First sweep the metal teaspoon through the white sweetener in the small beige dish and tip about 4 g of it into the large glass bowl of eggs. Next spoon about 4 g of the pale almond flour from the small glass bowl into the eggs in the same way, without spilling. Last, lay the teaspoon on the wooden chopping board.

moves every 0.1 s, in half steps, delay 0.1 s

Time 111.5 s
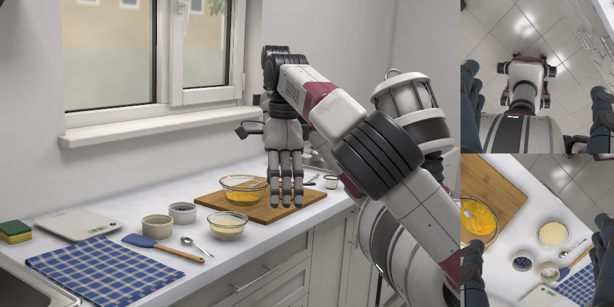C513 R529575597500600500511500401126t500425645i523574647m500574647r477574647e540541522 L524577488500600500489500599126t500576645i523426647m500426647r477426647e549542416

hold
Ri500503499r500503499
Ri500511495r500511495
Ri500517491r500517491
Ri500519489r500519489
Ri500516489r500516489
Ri500512491r500512491
Ri500508493r500508493
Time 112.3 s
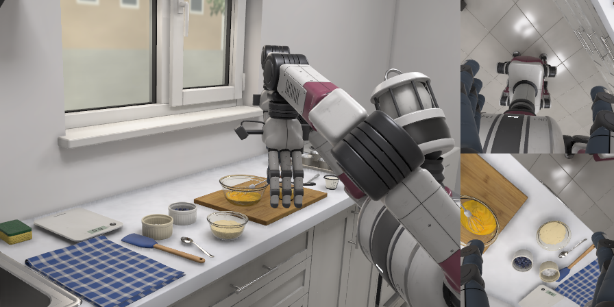C513 R529575597500600500511500401126t500424645i523594636m500574647r477594636e540541522 L524577488500600500489500599126t500576645i523426647m500426647r477426647e549542416

Ri500505496r500505496
hold
R503492501 L503492501
R507476501499500503500e526470502 L507474501499500503500e516478505
R512456501e543448504 L512454501e529460507
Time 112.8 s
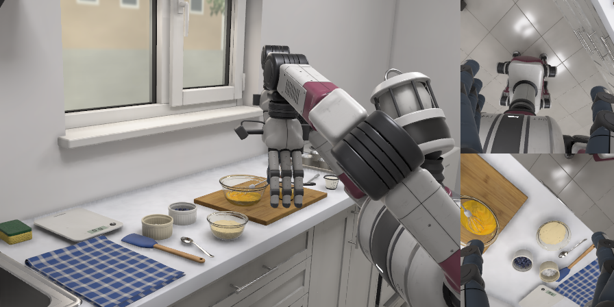C513 R529575597500600500511500401126t500424645i523603629m500574647r477603629e540541522 L524577488500600500489500599126t500576645i523426647m500426647r477426647e549542416

R514442501500500504500e549440506 L514442501500500504500e535450510
R507448501e536450508 L505448502e527458513
R493462499e528458505 L493462499e520464512
R490464499e526458506 L490464499e520466512
R497464499500500500500e524460507 L497464499499500498500e517466511
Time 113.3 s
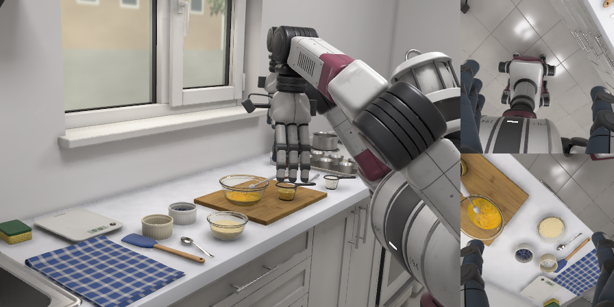C513 R530562597498600500511500401126t500424645i523603629m500574647r477603629e550528523 L525564488498600500489500599126t500576645i523426647m500426647r477426647e556531419

R497468499499500498500e522460506 L497468499e516468512
R488480499501500497500e516464505 L491482500501500497500e510472506
R486494499501500497500e505482502 L488496499
L493504499
R497502499 L497504499500500500500
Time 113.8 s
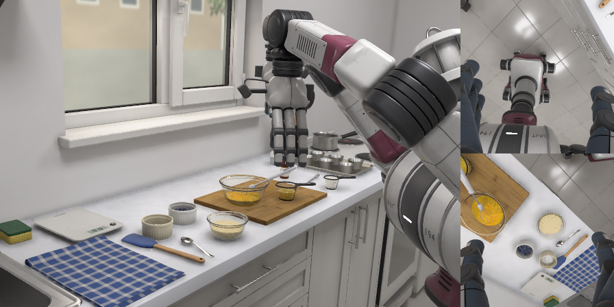C513 R529555597500600500511500401126t500424645i523603629m500574647r477603629e555519525 L524557488499600500489500599126t500576645i523426647m500426647r477426647e560524421

hold
hold
R504498500500500500500
Re514488501 L500498500
R498500501e538468507
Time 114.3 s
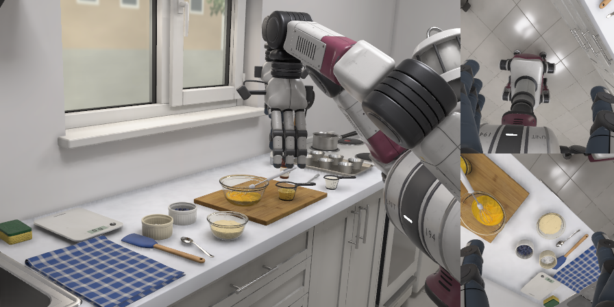C513 R529556597500600500511500401126t500424645i523603629m500574647r477603629e554519525 L524558488499600500489500599126t500576645i523426647m500426647r477426647e560524421

Re558454514
Re565450519
Re565454524
Re565458531
Re563464536
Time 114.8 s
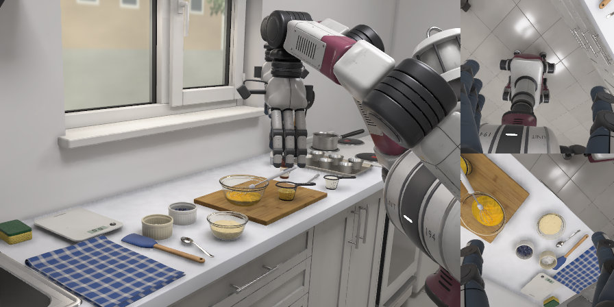C513 R529556597500600500511500401126t500424645i523603629m500574647r477603629e568509529 L524558488499600500489500599126t500576645i523426647m500426647r477426647e560524421

R499500498t500505500m500495500e554472532
R493508490501504502500t500512500m500488500e525488512
R482518480498510501500t500511500m500489500e498502492
R468532465498518501500t500510499m500490499
R457544455499526503500t500508499m500490499
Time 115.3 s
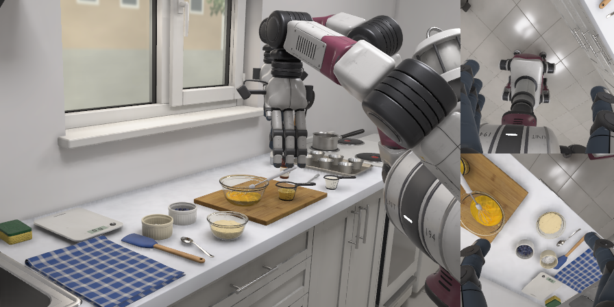C513 R527558595500600500508500400111t500434646i523603629m500563647r477603629e577504533 L524558488499600500489500599126t500576645i523426647m500426647r477426647e560525421

R454552448499530503500t500506500m500489500
R451554443497530504500t500506500m500488500
R449554444497530504500t500507500m500487497
R447554444499532503500t500508500m500488493
R447556444499532503500t500508500m500487486e480520472
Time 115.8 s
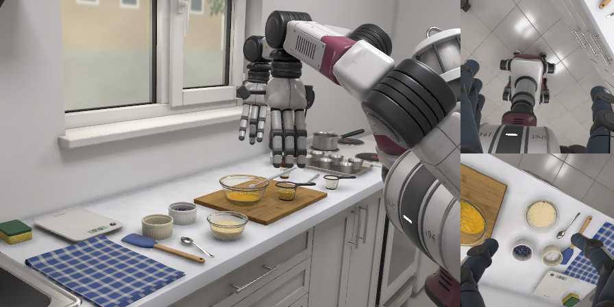C513 R515571581498600499482498402085t500444645i523603629m500546646r477603629e568510522 L524558488499600500489500599126t500576645i523426647m500426647r477426647e560524421

R448556442497530504500t500509499m500488487e497506490
R449554444497530504500t500509496m500490491e503498501
R449554444499530503500t500510493m500490497e495504498
R448554442500530504500t500509490m500494499e488508495
R448556442498532505500t500513487m500495500e485512494
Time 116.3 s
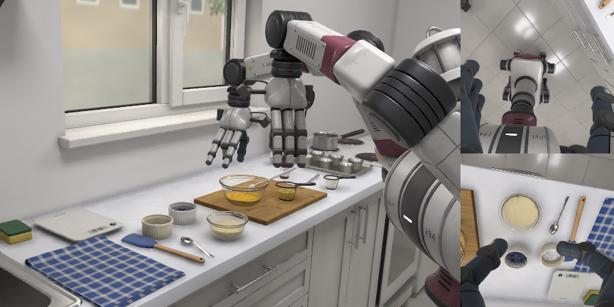C513 R501585567496600499455498411053t500457642i523603629m500527631r477603629e565513518 L524558488499600500489500599126t500576645i523426647m500426647r477426647e560524421

R449554444498532505500t500511490m500495500e481516494
R450554445500530504500t500509494m500495500e478518496
R450552445500528504500t500506498e477520495
R454546450499526503500t500505500e477520495
R467534464499520503500e479518495
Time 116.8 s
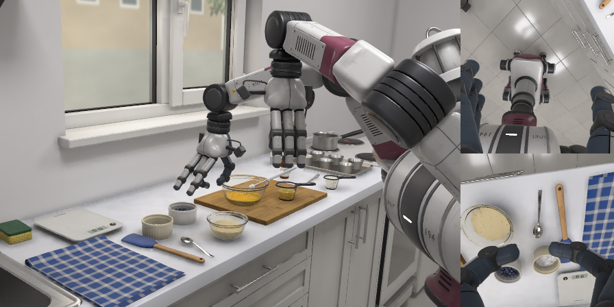C513 R487600552493600501432496427030t500472628i523603629m500520631r477603629e559518516 L524558488499600500489500599126t500576645i523426647m500426647r477426647e560524421

R479522477499514503500t500505499i500498502m500496498r500498502e489508501
R492512489t500504500i500500501m500499500r500500501e497502504
Rt500501499m500498499
R500500500t500504498i500498502m500494497r500498502
Rt500502500i500500499m500502500r500500499
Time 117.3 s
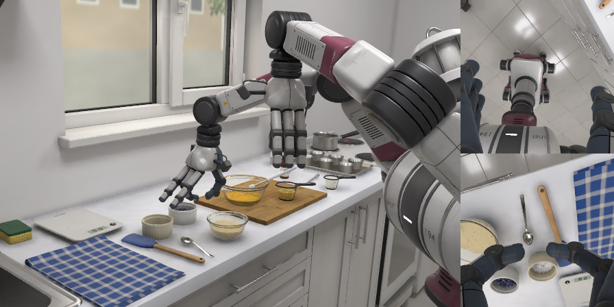C513 R482605546492600502425495434022t500477629i523602630m500517630r477602630e556521516 L524558488499600500489500599126t500576645i523426647m500426647r477426647e559525421

Rm500503502
R501508502i500503498r500503498
R502520504i500502498m500502501r500502498
R502534508i500503497r500503497
R505548513501500502500
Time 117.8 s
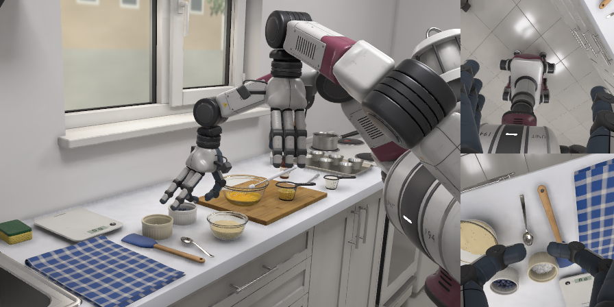C513 R482607547492600502425495434022t500479629i523601631m500518631r477601631e556521516 L524558488499600500489500599126t500576645i523426647m500426647r477426647e560525421

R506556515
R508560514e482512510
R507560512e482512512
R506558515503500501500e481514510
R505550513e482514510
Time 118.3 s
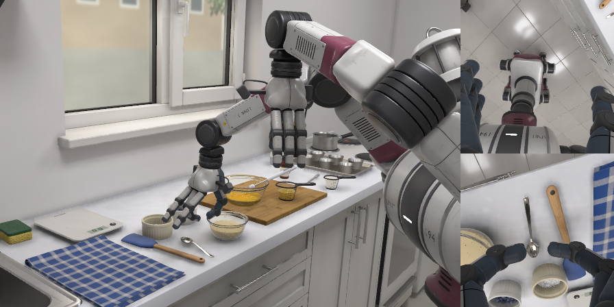C513 R484621550491600502425495434022t500479629i523603629m500519631r477603629e551524518 L524558488499600500489500599126t500576645i523426647m500426647r477426647e560524421

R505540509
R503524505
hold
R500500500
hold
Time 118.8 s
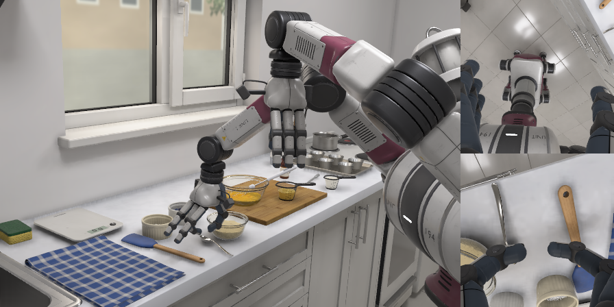C513 R484630552491600503425495434022t500479629i523603629m500519631r477603629e548527520 L524558488499600500489500599126t500576645i523426647m500426647r477426647e560524421

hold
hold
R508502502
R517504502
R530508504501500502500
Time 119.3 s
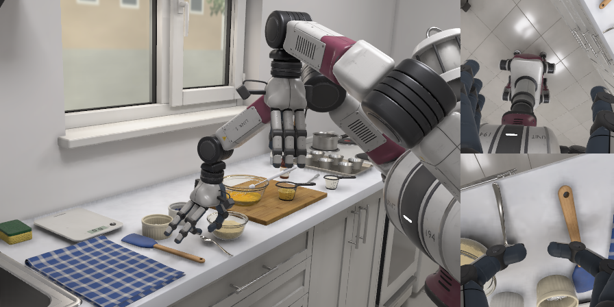C513 R485630552491600503425495434022t500479629i523603629m500519631r477603629e548527520 L524558488499600500489500599126t500576645i523426647m500426647r477426647e560524421

R538510507501498502500
R545512507
R544512506501498502500
R535510506e514484508
R522504504e508490507
